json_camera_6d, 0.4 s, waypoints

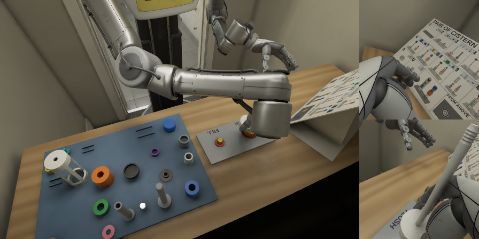R 235 9 632, -18 37 91, 79 -50 36, 50, tips 13 16 134, 26 82 135, 7 83 135, -11 47 60. L 393 -198 728, 25 95 -17, -96 23 -13, 104, tips 9 10 133, 25 -112 135, 6 -113 135, -11 -113 131. Base. Camera 600, -3 -61 -79
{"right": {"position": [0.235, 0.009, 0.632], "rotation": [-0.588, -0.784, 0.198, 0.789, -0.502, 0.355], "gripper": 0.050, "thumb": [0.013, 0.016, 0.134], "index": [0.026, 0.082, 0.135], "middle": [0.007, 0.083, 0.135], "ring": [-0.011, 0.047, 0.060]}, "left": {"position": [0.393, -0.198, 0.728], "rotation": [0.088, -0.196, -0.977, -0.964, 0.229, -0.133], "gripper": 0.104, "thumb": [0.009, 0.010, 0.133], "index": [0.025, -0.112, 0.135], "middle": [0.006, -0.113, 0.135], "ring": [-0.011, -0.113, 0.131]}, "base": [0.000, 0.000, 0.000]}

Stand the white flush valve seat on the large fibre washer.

{"right": {"position": [0.262, 0.013, 0.657], "rotation": [-0.630, -0.754, 0.185, 0.753, -0.535, 0.384], "gripper": 0.035, "thumb": [0.012, 0.037, 0.130], "index": [0.025, 0.072, 0.133], "middle": [0.006, 0.071, 0.132], "ring": [-0.011, 0.047, 0.060]}, "left": {"position": [0.392, -0.198, 0.728], "rotation": [0.088, -0.197, -0.976, -0.965, 0.228, -0.132], "gripper": 0.104, "thumb": [0.009, 0.010, 0.133], "index": [0.025, -0.112, 0.135], "middle": [0.007, -0.113, 0.135], "ring": [-0.011, -0.113, 0.131]}, "base": [0.000, 0.000, 0.000]}
